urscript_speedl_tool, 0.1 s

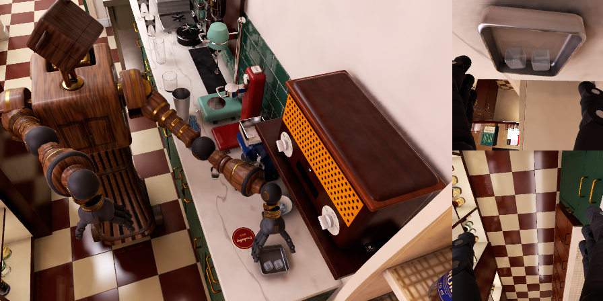R -320 954 470, 0 100 0, 95 0 32, 126, tips 0 -75 145, 23 74 147, 0 74 147, -23 74 147. L 229 1223 519, 10 79 -61, 98 1 18, 126, tips 0 74 146, 23 -73 147, 0 -73 147, -23 -73 147. Camera 1297, 3 77 63, 100 -4 0

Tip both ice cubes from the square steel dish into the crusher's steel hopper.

speedl(in_tool([0.000, 0.000, 0.000, 0.00, 0.00, 0.00]), a=5) # right
rq_move(0) # right
set_thumb([0.000, 0.000, 0.000]) # right
set_index([0.000, 0.000, 0.000]) # right
set_middle([0.000, 0.000, 0.000]) # right
set_ring([0.000, 0.000, 0.000]) # right
speedl(in_tool([0.041, 0.001, 0.080, 0.00, 0.00, 0.00]), a=5) # left
rq_move(8) # left
set_thumb([0.000, -0.042, 0.006]) # left
set_index([0.000, 0.016, 0.003]) # left
set_middle([0.000, 0.018, 0.003]) # left
set_ring([0.000, 0.022, 0.015]) # left
